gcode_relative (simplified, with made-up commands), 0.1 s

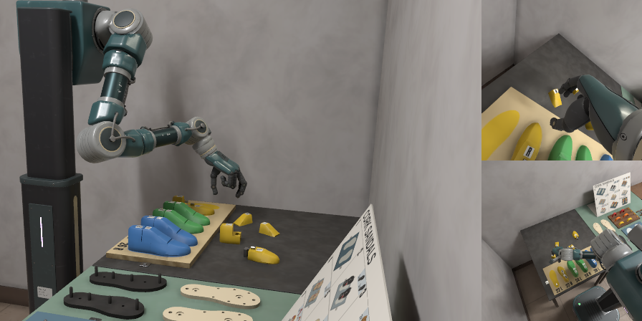R 195 -423 96, 9 2 -100, 9 -100 -1, 57, tips 15 10 124, 23 83 125, 6 83 125, -10 40 66, -21 39 59. Base. Camera -1208 -785 511, 95 22 -21, 23 -97 4

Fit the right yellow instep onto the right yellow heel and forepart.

G91 G1 X0.2 Y-9.3 Z-0.6 A0.1 B0.9 C-6.7 S57.7
